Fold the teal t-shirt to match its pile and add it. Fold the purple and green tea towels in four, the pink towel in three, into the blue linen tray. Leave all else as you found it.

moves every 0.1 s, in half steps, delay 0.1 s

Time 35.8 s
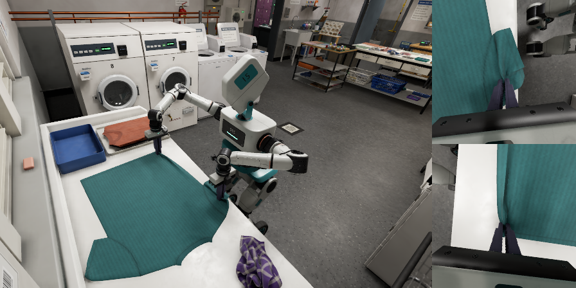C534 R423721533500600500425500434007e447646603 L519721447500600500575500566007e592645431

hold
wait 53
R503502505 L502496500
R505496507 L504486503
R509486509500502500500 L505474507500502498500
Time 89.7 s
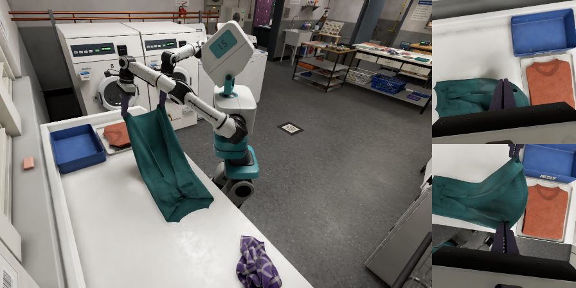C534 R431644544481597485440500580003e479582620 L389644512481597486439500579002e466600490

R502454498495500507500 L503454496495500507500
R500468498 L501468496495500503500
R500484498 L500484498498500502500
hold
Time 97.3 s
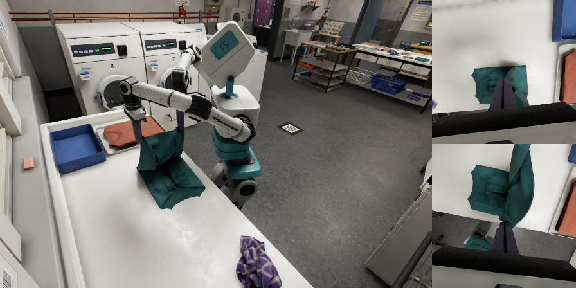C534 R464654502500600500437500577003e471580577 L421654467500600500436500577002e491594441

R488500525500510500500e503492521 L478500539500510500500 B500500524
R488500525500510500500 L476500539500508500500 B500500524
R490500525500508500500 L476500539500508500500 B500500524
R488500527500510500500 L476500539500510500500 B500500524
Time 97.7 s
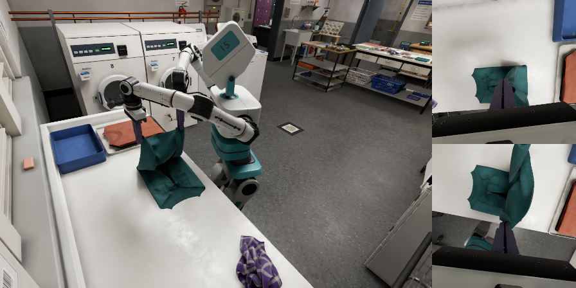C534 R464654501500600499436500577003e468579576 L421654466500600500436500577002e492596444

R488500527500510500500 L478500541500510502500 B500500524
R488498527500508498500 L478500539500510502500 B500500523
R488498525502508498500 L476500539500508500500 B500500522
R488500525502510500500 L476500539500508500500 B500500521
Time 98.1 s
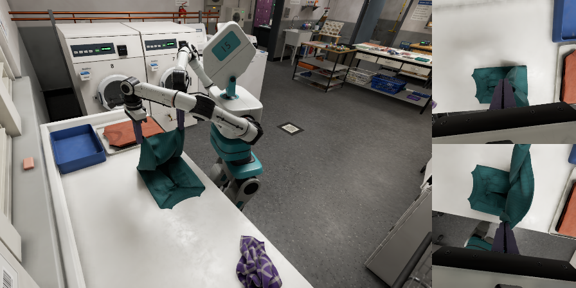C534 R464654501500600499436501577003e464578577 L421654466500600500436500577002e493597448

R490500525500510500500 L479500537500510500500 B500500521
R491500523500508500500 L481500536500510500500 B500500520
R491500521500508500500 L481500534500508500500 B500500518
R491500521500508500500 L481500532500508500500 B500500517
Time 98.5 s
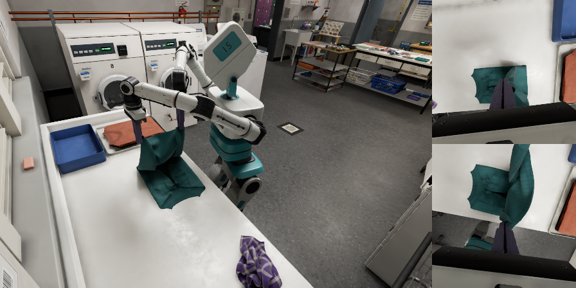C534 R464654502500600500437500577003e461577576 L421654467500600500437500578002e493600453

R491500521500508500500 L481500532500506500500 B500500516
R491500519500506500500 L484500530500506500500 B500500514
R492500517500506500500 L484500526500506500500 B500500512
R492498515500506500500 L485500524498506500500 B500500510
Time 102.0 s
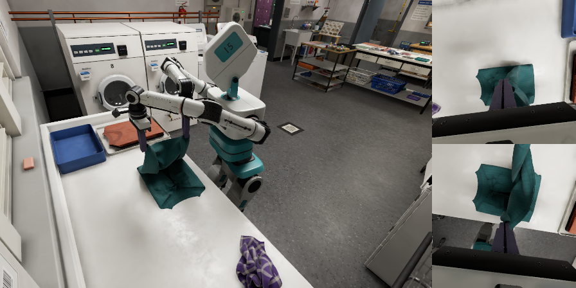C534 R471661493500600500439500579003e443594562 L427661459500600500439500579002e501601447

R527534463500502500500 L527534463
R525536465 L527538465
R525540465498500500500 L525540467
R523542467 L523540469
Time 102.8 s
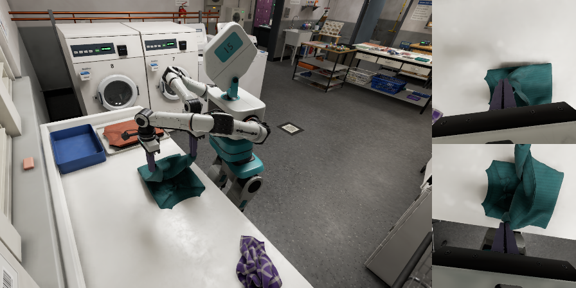C534 R483679477500600500440500580003e448601544 L439679444500600500440500580002e512605430

R516548472 L521546477e515510478
R516550472 L519548478e515510482
R514550474 L519550480
R513550478 L519552482
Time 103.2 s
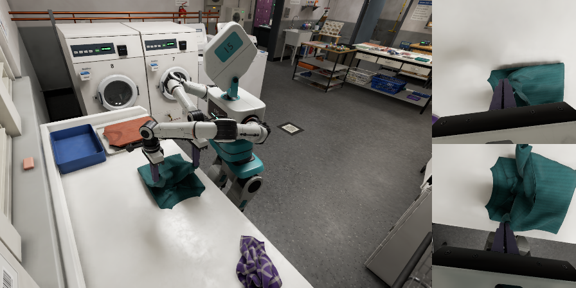C534 R486689471500600500440500580003e451606536 L443689439500600500440500580002e515607425

R511550479 L516550486
R508552483 L514552490
R506554483 L511554491
R506554485e499548478 L511554493
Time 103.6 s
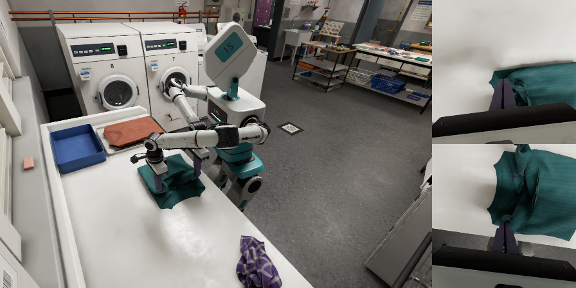C534 R488701467500600500440500580003e453613531 L446701437500600500440500580002e517612422

R502554484e490564482 L511556493
R502550488e490566486 L509550495e500532486
R499540492e491556493 L506540499e502532486
R499526494e495538495 L504526501
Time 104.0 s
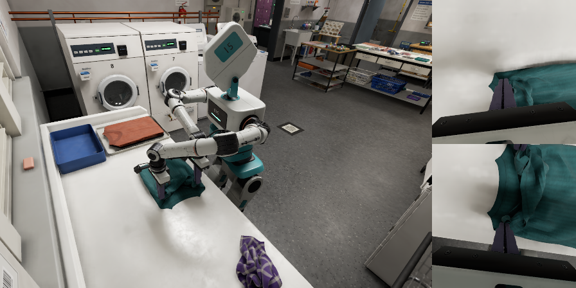C534 R489712464500600500440500580003e452625527 L448712435500600500440500580002e517617419

Re496520499
R500502500
hold
hold
hold
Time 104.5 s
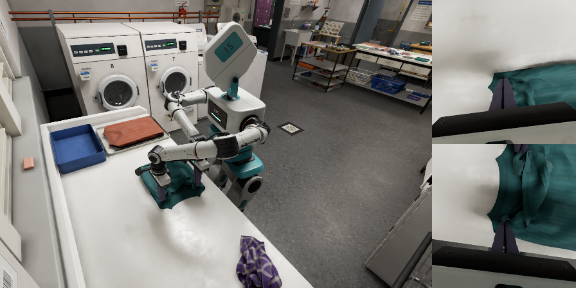C534 R489714463500600500440500580003e451630526 L449714436500600500440500580002e517620418

R500500500500500500523 L500500500500500500524
hold
hold
hold
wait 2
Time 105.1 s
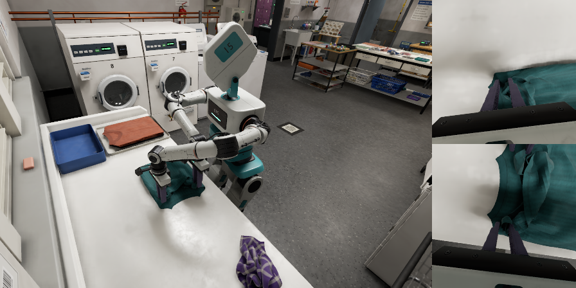C534 R489714463500600500440500580026e451630526 L449714436500600500440500580026e517620418

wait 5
R500488500 L500488500
R500476500500500500504 L500476500500498500504
R500464500 L500464500
R500456502502500500506 L500458500500500498506
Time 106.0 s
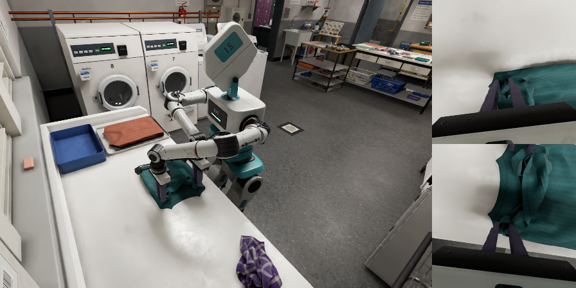C534 R489712463500600500440500580026e451629527 L449712436500600500440500580026e517619418

R497456504 L497456504
R493460509500500500507 L493460509
R488464516 L486462514500500500500
R483464524500500500503 L481464520500500500505
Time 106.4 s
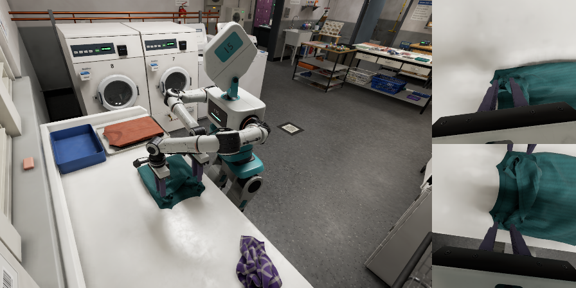C534 R488703464500600500440500580034e451624528 L448703436500600500440500580032e518615419

R476466531 L476468525
R473470537 L472470528
R468474542 L467474534
R465478546502500500503 L463476535500500500503
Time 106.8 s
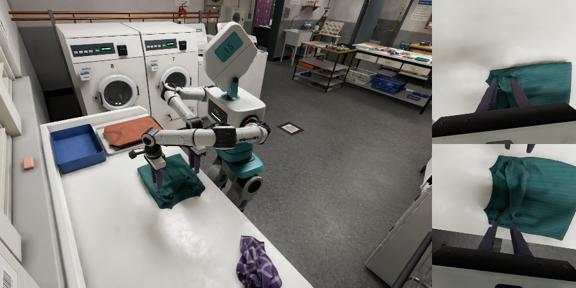C534 R483695471500600500440500580037e445620535 L443695441501600500440500580037e514613423

R470484540 L469484532
R478490529 L476490525
R488494514 L488496512
hold
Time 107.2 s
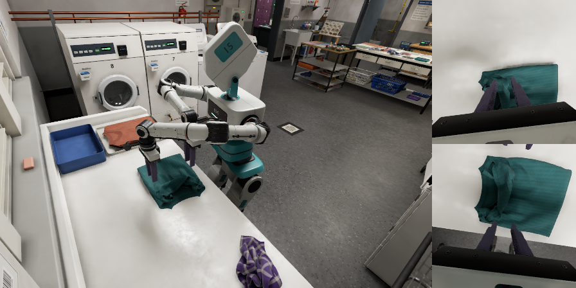C534 R477692478500600500440500580040e440617544 L437692448501600500440501580040e508612429

hold
hold
R494502513 L501500504500506500500
R487502524 L505500511500514500503
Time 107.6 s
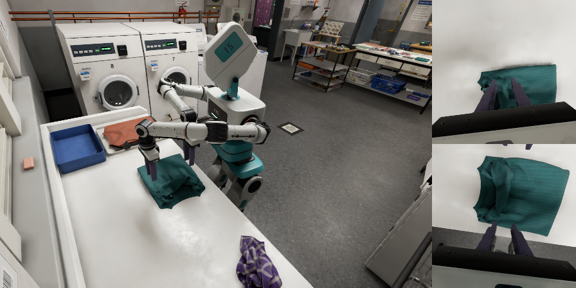C534 R476691479500600500440500580040e439617544 L436691449501600500440500580040e507612430

R479500537 L506500517500522502500
R473500547500500498503 L507502521500528502505
R471500550 L509502523500532500500
R471502548 L509504523500532500507
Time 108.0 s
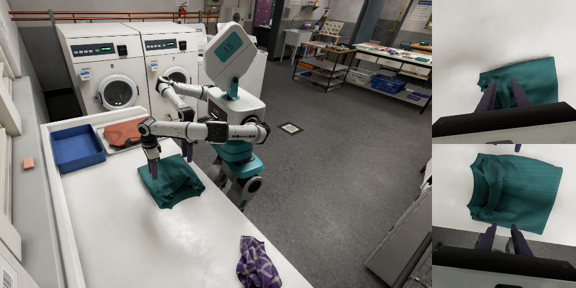C534 R472691487500600500440500580040e435617552 L437692452500600500452500588040e508612429

R471502546 L509504521500532500500
R473502547 L509506521500532500500e500496502
R473502549 L509506521502532500500
R473504547500500500503 L509506521502532500505
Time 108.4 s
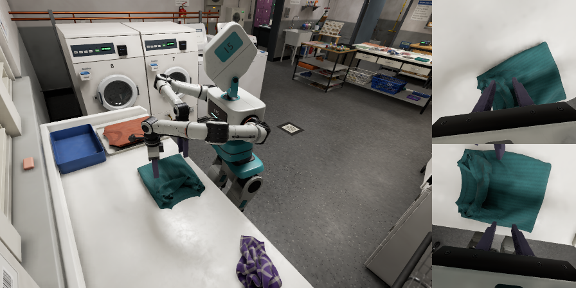C534 R466692497501600500440500580043e430617563 L439693457500600500475500597047e508612429

R474504545 L509508519500530500500
R476504545 L509508521500530500500
R476502543 L509508519500532500500
R476502541 L510510518500532500504
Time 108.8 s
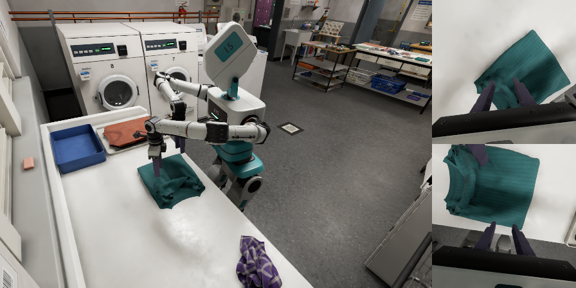C534 R460692508501600499440501580046e427618575 L441694462499600500499500600052e508612429

R476504541 L512510518500532500500
R476504543502500500503 L510510518500532500500
R478504541 L510510516500532500500
R478504539500500500504 L510512516500532500504
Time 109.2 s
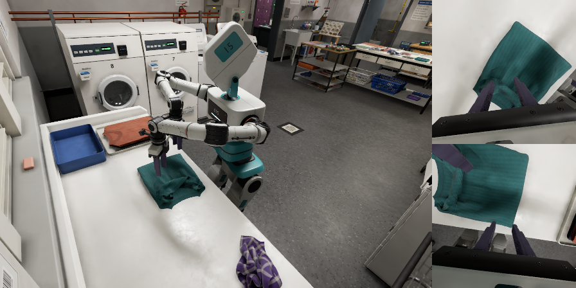C534 R455693517501600500440501580046e426620586 L443696465499600500523500597056e508614428

R478504539 L510512516500530500500
R478504539e506502545 L510512516500530500500
R479504537 L510516514500532500500
R481504536 L512520514500532500503
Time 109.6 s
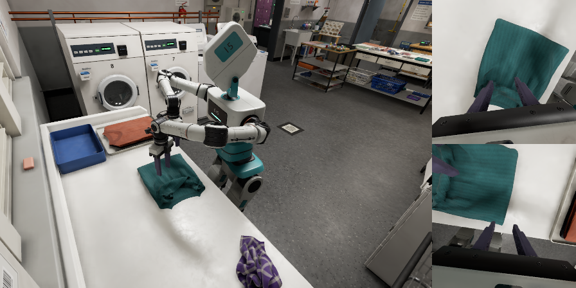C534 R450694525501600499440501580050e426622597 L445699469499600500546500589060e507615428

R481506536 L510524514500532500500
R483508534 L511528512500532500500
R483508534 L511532512500530500500e496508501
R483506532 L511532512500530500500e496510501
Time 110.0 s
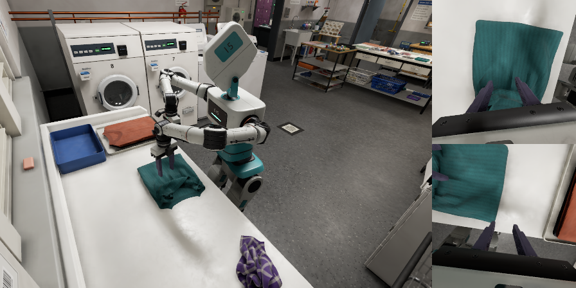C534 R446695533501600499440501580050e428624606 L448704472499600500566501575063e506618427

R486506526 L509526509500524500500
R492504517 L507520505500518500503
R497502508 L504510503
hold
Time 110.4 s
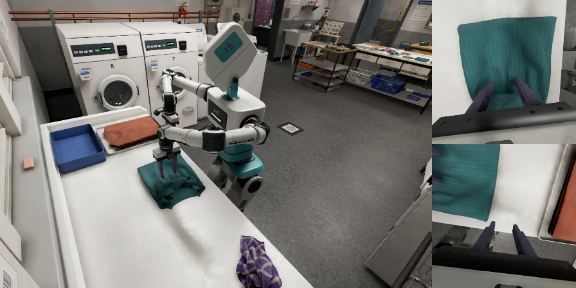C534 R443697539501600499440501580050e430626613 L450710473499600500579501561063e506621427

L500500500
L500500500500500498503
hold
L500500500
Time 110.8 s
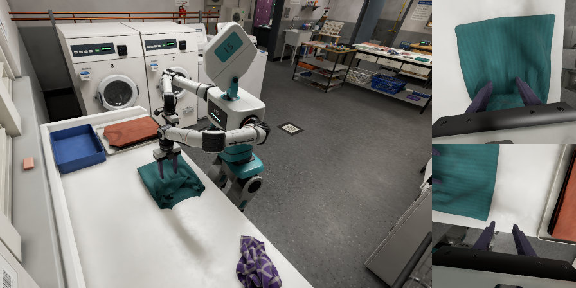C534 R443697539500600500440501580050e430626613 L450710474499600500579501561066e505621428

hold
hold
L502506498
L505516495
L507524491
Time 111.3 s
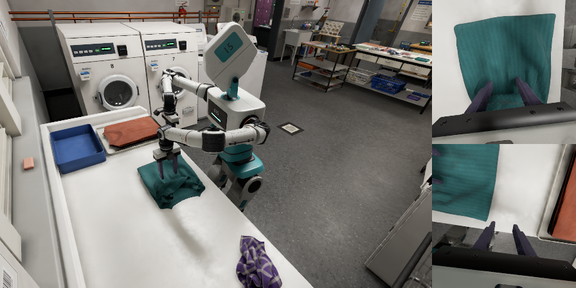C534 R443697539500600500440501580050e430626613 L450711473500600500580500561066e505621427

L508528489
L508522487
L512514486
L514506484500502500497
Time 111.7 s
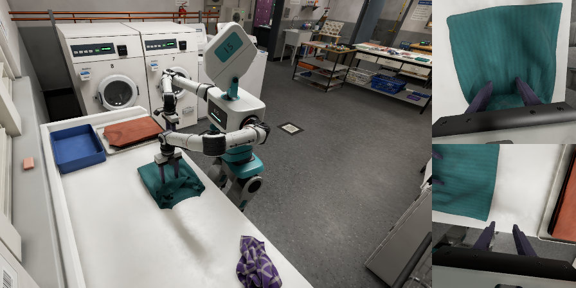C534 R443697539500600500440501580050e430626613 L452716471500600500579500561066e506624426

L515502482500502500496
L515502478500500500509
L517502478
L517500476
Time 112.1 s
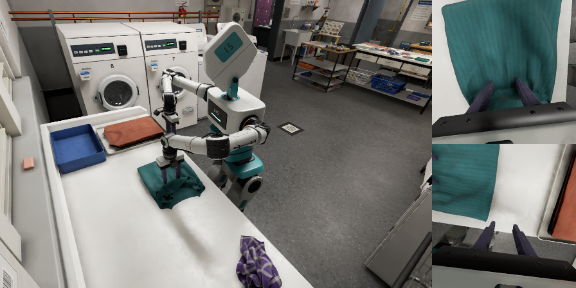C534 R443697539500600500440501580050e430626613 L455717467500600500580500560062e510624422

L518500474
L520502472
L520502472
L520500472
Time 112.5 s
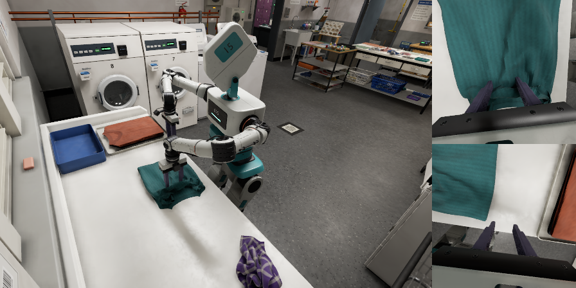C534 R443697539501600500440501580050e430626613 L459717462500600500580500560065e515624418

L520500472
L522500473e526492485
L520500472
L520500474
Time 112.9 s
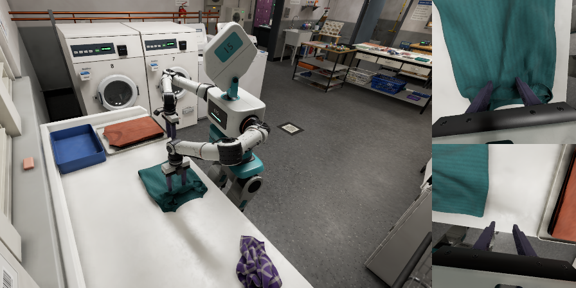C534 R443697539501600500440501580050e430626613 L463717456500600500580500560065e521623415

L520500474
L520496474
L518492474
L515488478
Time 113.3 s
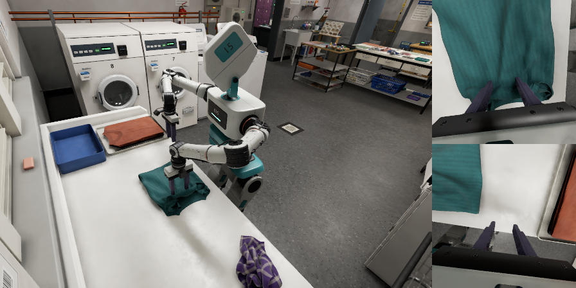C534 R443697539501600500440501580050e430626613 L468716450500600500580500560065e527623411

L512482484
L507478491
L503476496
L500476500
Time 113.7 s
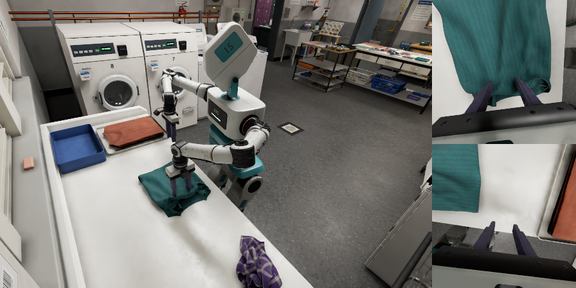C534 R443697539500600500440501580050e430626613 L470712446500600500580500560065e532622410

L500474502
L500472502
L498470502
L498466502
